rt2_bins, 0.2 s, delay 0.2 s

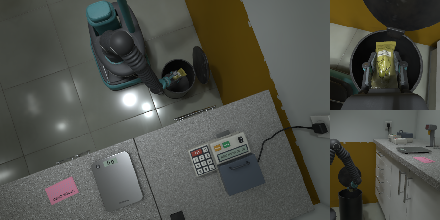R 374 350 397, -24 74 -63, 95 31 0, 42. Camera 634 150 1733, -5 3 -100, 34 94 1

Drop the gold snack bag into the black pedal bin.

0 127 129 121 129 129 131 144
